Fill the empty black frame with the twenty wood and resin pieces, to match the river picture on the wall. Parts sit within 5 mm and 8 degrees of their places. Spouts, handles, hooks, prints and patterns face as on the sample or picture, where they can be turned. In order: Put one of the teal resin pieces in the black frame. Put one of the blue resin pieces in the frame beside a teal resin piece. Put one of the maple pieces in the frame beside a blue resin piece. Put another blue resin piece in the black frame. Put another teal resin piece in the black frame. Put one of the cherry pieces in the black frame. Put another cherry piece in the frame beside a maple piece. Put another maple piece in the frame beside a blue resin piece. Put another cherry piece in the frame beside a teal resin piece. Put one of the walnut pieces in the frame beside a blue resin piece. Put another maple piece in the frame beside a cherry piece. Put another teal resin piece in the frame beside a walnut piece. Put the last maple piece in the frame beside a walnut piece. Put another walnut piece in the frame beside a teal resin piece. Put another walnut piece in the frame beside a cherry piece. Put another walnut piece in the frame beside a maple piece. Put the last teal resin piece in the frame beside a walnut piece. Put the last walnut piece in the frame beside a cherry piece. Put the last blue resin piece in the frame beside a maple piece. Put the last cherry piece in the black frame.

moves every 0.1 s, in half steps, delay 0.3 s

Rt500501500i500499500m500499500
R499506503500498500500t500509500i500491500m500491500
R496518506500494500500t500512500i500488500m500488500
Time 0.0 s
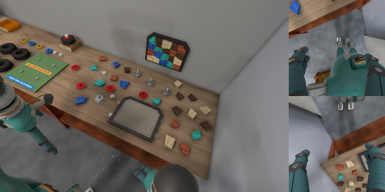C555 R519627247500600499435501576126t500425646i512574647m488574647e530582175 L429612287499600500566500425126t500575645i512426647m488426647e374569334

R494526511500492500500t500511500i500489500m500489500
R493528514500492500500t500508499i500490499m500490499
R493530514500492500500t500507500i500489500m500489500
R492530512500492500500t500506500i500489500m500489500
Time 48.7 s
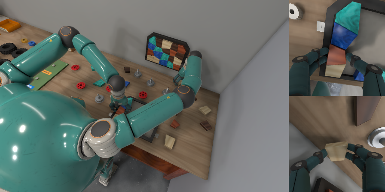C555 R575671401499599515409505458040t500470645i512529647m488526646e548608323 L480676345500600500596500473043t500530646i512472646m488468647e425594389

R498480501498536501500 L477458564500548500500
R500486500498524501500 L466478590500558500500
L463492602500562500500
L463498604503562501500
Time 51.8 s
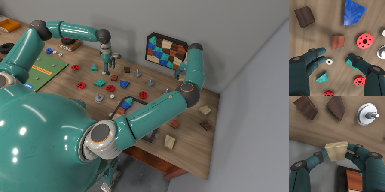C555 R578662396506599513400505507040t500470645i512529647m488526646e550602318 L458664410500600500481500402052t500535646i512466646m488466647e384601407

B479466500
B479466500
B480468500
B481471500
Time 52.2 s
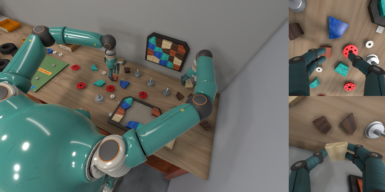C555 R587662383506599514400505507040t500470645i512529647m488526646e559602304 L467664396500600500481500402052t500535646i512466646m488466647e393601394

B484475500
B487480500
B491486500
B495492500
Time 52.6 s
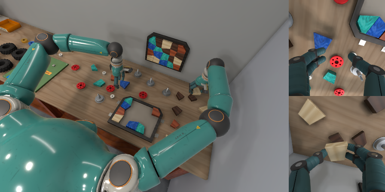C555 R596662369506599514400505507040t500470645i512529647m488526646e567602291 L475664383500600500481500402052t500535646i512466646m488466647e401601381

hold
hold
hold
hold
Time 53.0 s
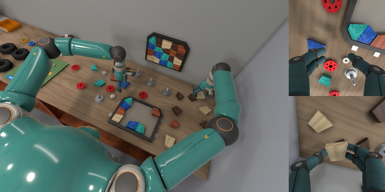C555 R598662365506599514400505507040t500470645i512529647m488526646e570602287 L478664379500600500481500402052t500535646i512466646m488466647e404601377

hold
R485500495500508500500
R468500490500516500500
R444498480500528500500
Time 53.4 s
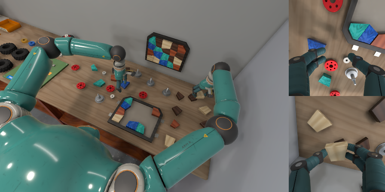C555 R598662366506599514400505507040t500470645i512529647m488526646e570602287 L478664379500600500481500402052t500535646i512466646m488466647e404601377

R426498473500540500500
R413498469498546501500
R405500466499550503500
R401502466499552503500e500478485
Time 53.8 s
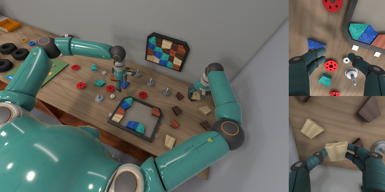C555 R587662362509599512404505527040t500470645i512529647m488526646e572599281 L478664379500600500481500402052t500535646i512466646m488466647e404601377

R401500466499554503500e494474496
R401498466498554501500
R401498466498552501500
R402504467499552503500
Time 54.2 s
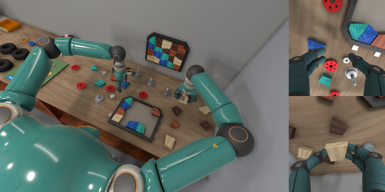C555 R566662355513599508421505561040t500470645i512529647m488526646e572594277 L478664379500600500481500402052t500535646i512466646m488466647e404601377

R402500467501554502500
R401500466501554502500
R401500466499552503500e477480533
R401500466498552501500e469478541
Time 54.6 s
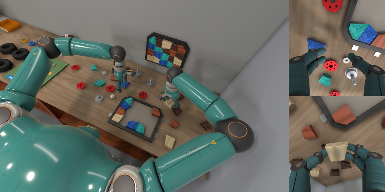C555 R544662347515599503451505587040t500470645i512529647m488526646e570591281 L478664379500600500481500402052t500535646i512466646m488466647e404601377

R402500467498554501500e467480544
R402500467499554503500e465484545
R403500465499554503500e462484544
R403500465499552503500e457484546
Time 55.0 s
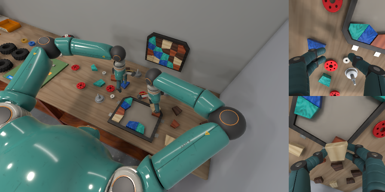C555 R523662340515599497487505599040t500470645i512529647m488526646e564587289 L478664379500600500481500402052t500535646i512466646m488466647e404601377

R403500465498552501500e452482546
R406506468500552500500e450486547
R414514471501548502500e451492542
R437530479499540503500e463500535
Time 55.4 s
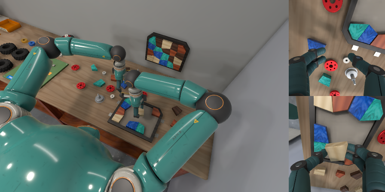C555 R501662333512599491526505596040t500470645i512529647m488526646e554583299 L478664379500600500481500402052t500535646i512466646m488466647e404601377

R462538486498534501500
R482536493500522500500
R493526499501512502500
R497514499
